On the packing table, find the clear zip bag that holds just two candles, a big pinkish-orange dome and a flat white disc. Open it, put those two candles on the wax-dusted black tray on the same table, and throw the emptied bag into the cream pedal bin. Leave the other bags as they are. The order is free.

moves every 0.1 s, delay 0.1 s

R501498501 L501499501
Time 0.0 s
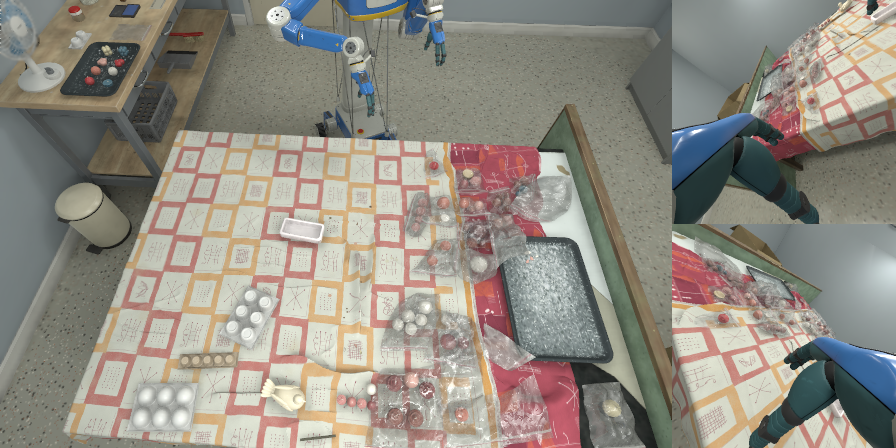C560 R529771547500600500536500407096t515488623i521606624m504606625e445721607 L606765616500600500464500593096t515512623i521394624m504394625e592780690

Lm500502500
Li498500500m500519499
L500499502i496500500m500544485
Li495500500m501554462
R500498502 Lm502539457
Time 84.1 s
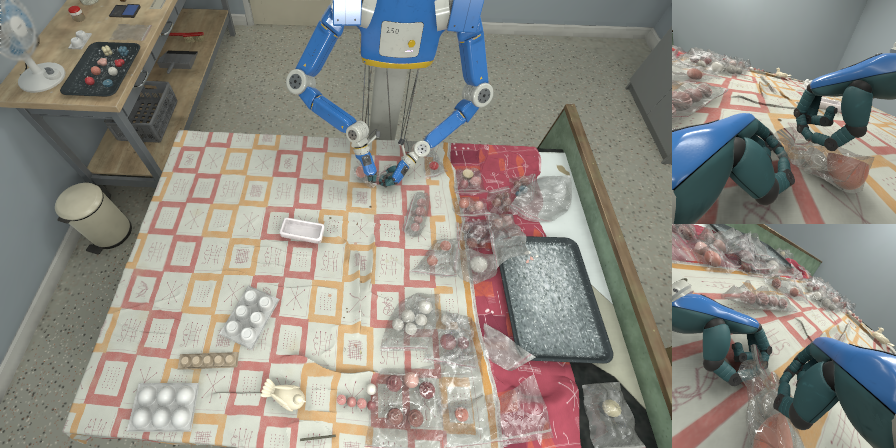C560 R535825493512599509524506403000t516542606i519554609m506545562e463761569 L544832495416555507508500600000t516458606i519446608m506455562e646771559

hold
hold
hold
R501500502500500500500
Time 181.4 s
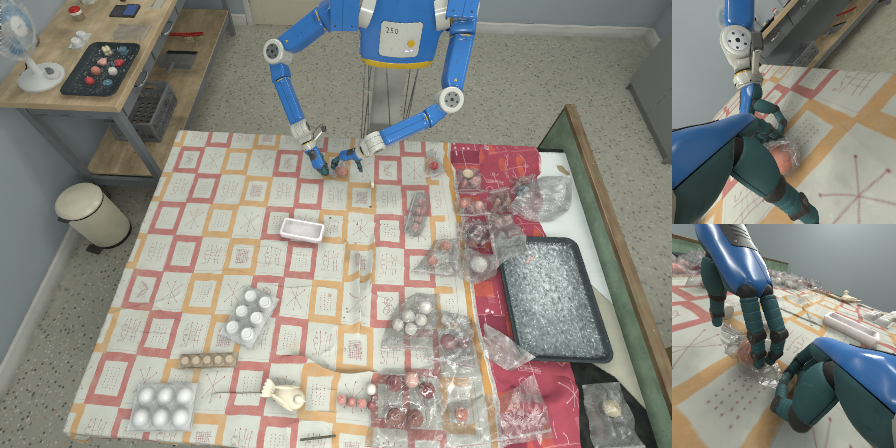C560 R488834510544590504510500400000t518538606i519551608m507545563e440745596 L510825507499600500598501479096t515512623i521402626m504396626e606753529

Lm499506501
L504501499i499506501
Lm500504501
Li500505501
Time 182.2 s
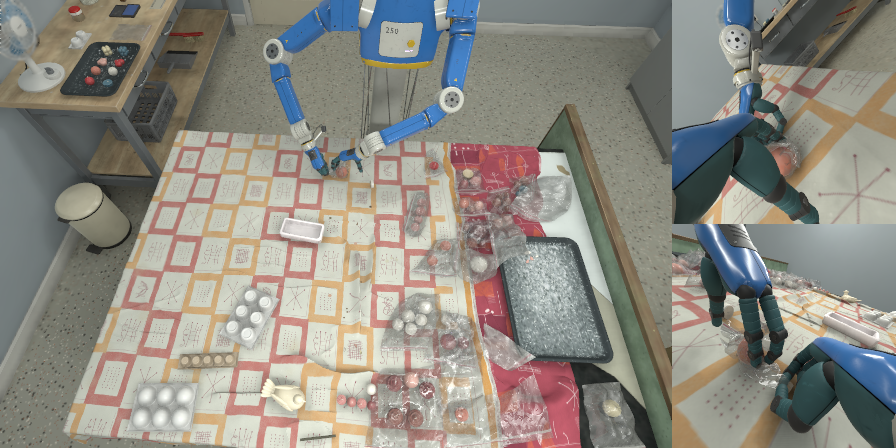C560 R488834510544590504510500400000t518538606i519550608m507545563e440745596 L510825507499600500598501479096t515512623i521404627m504396626e606753529

Li499501500
Lm500502500
hold
hold
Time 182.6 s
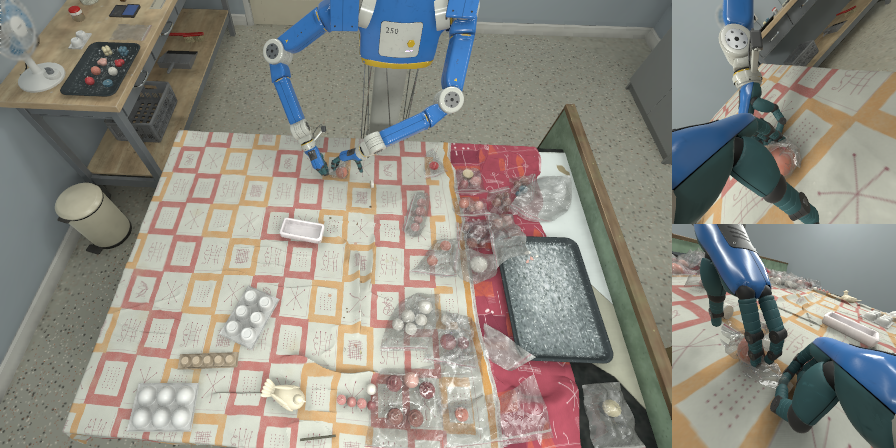C560 R488834510544590504510500400000t518538606i519550608m507545563e440745596 L510825507500600500598500479096t515512623i521403626m504394625e606753529

Lm501502501
hold
hold
hold
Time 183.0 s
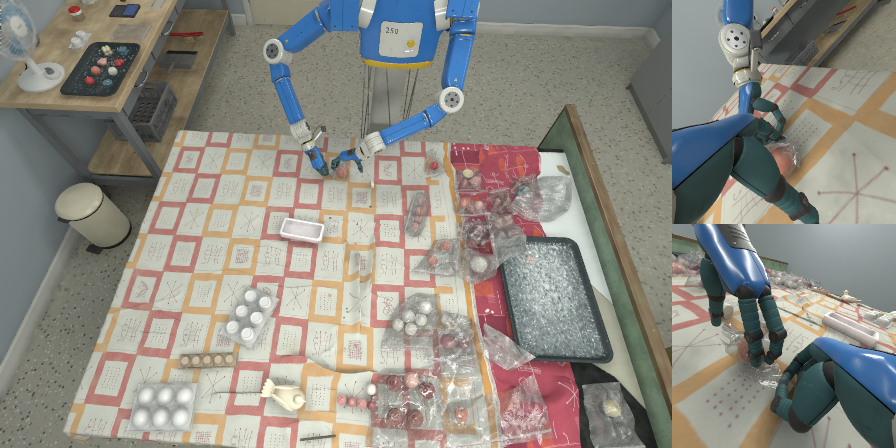C560 R488834510544590504510500400000t518538606i519550608m507545563e440745596 L510825507500600500598500479096t515512623i521403626m504394625e606753529

Li499502500
hold
Li499501500
Lm500502500
Li500502500
hold
Li500503501
Li499503501
Li499504501
hold
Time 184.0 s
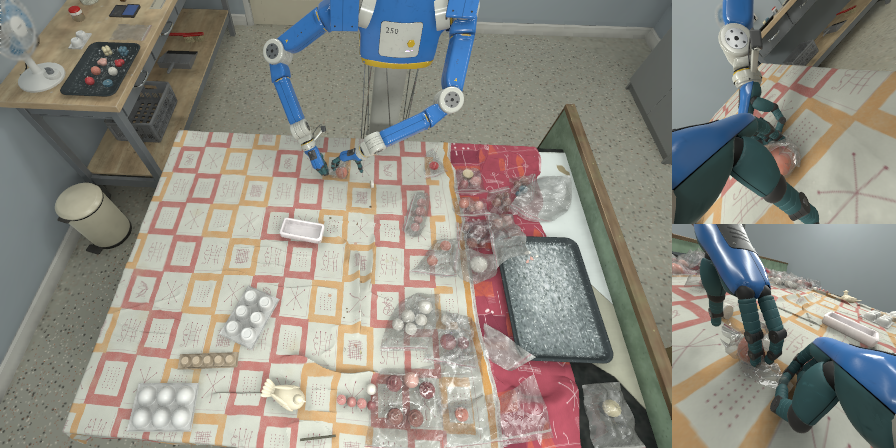C560 R488834510544590504510500400000t518538606i519550608m507545563e440745596 L510825507500600500598500479096t515512623i521403626m504394625e606753529

hold
Lm501503501
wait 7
Lm500502500
hold
Li500503501
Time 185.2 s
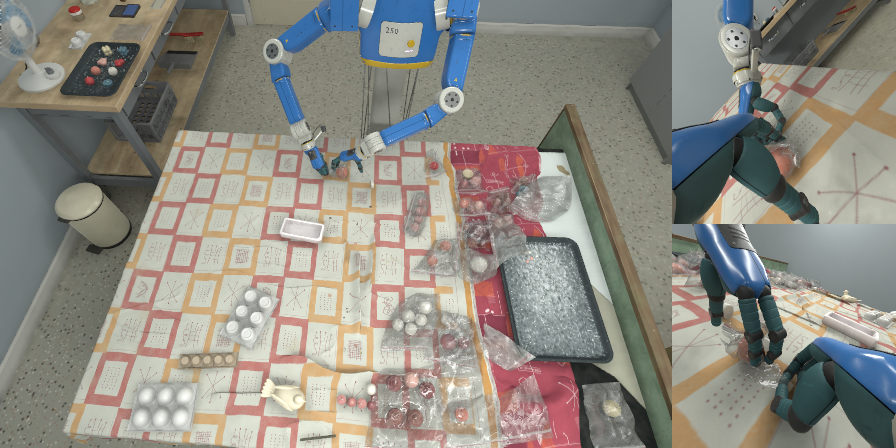C560 R488834510544590504510500400000t518538606i519550608m507545563e440745596 L510825507500600500598500479096t515512623i521403626m504394625e606753529

hold
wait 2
Li500502500
Li500501500
Li500500499
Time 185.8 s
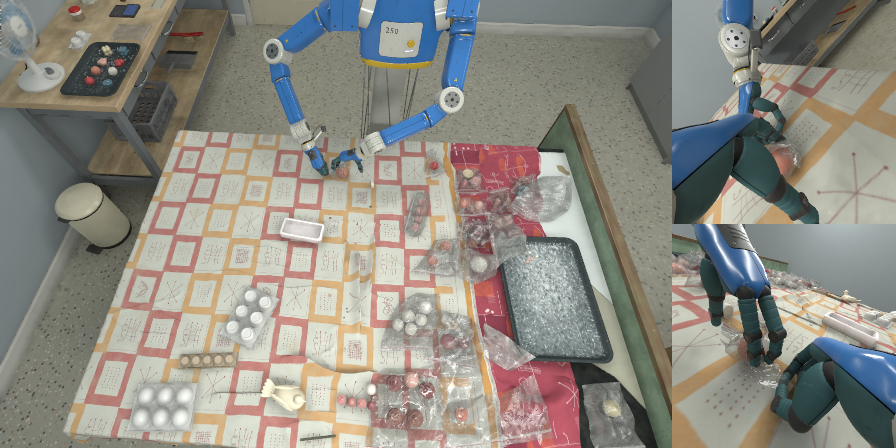C560 R488834510544590504510500400000t518538606i519550608m507545563e440745596 L510825507500600500598500479096t515512623i521404627m504394625e606753529

hold
hold
Li499501501
hold
Li499502501
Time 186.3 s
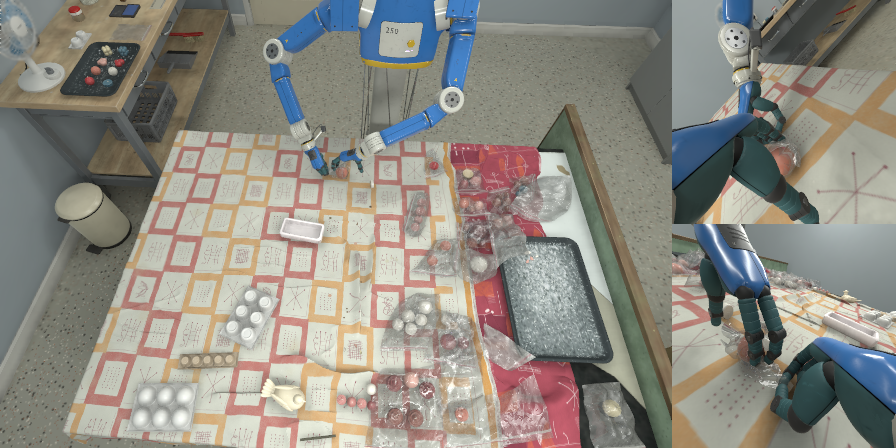C560 R488834510544590504510500400000t518538606i519550608m507545563e440745596 L511825507500600500598500479096t515512623i521403626m504393625e606753529

Lm500503501
hold
Li500501500
hold
hold
Li499500500
hold
Lm500504501
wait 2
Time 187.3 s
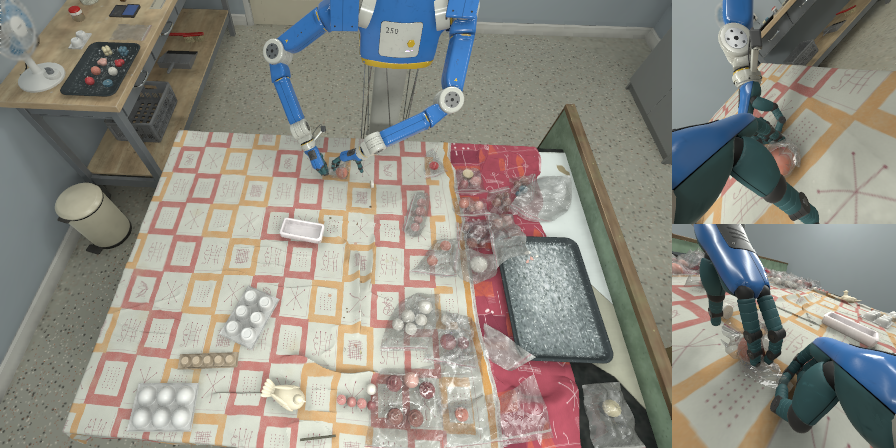C560 R488834510543590504510500400000t518538606i519550608m507545563e440745596 L511825507500600500598500479096t515512623i520402626m504393625e606753529

Li500500499
hold
Li500499500
Li500500501
Li500499500m500504500
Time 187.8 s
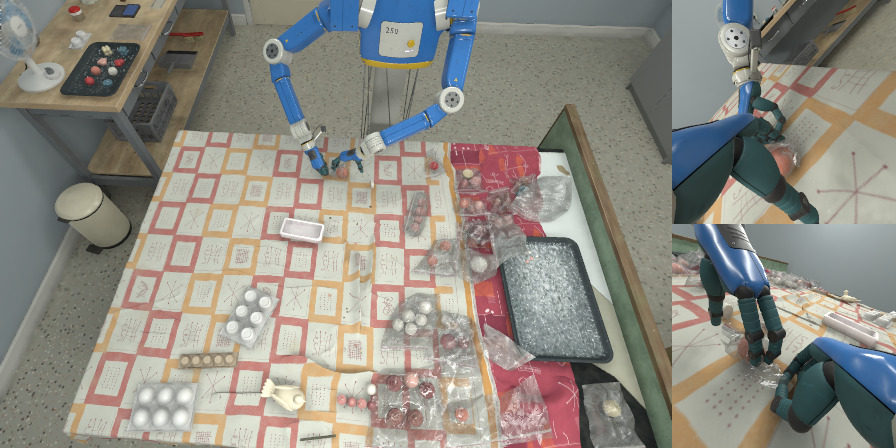C560 R488834510543590504510500400000t518538606i519550608m507545563e440745596 L511825507500600500598500479096t515512623i521401626m504393625e606753529

Li501495499
Li501494498
Li500495499
Li500498499
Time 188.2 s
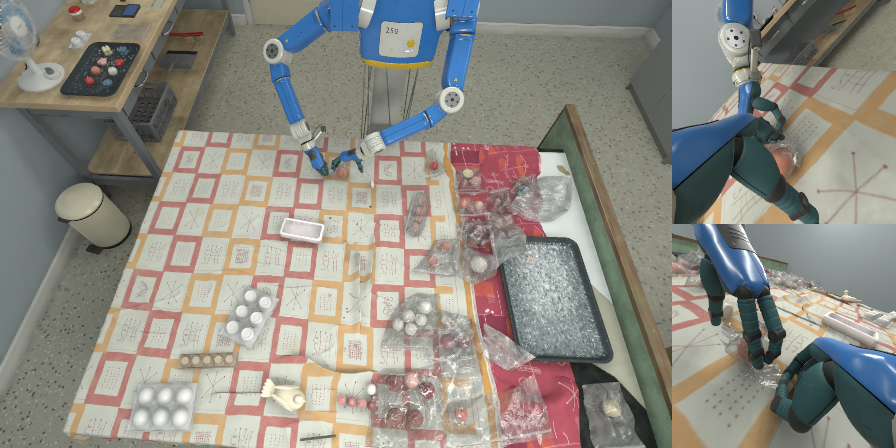C560 R488834510543590504510500400000t518538606i519550608m507545563e440745596 L511825507500600500598500479096t515512623i521397625m505393625e606753529

R499497501 Lm499505501
R497497502
R495498503 L502500500
R494498503 L502500499
